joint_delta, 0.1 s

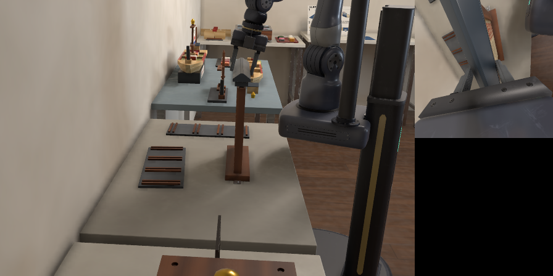R joints -52 3 111 -7 57 125, 274 240 337, 18 7 -98, -92 -35 -20, 54. Torso joints 517. Base. Camera -253 1674 635, 39 -86 -33, -91 -42 2

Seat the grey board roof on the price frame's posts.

R499505507498488503490 B500500500
